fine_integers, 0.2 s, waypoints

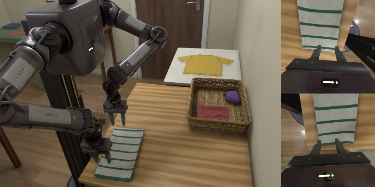R 218 -254 73, 5 12 -99, 99 11 6, 47. L 191 -16 74, 7 -10 -99, -99 -11 -6, 47. Base. Camera 621 -813 820, -29 79 -54, 95 30 -8
21759,-25427,7348,-20614,-23081,-1880,4665,19108,-1593,7381,23075,-20764,1883,4698,0,0,0

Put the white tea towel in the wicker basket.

22903,-24953,8077,-20435,-22849,-1093,4665,20243,-1887,8089,22853,-20515,1262,4698,-4,-1,0
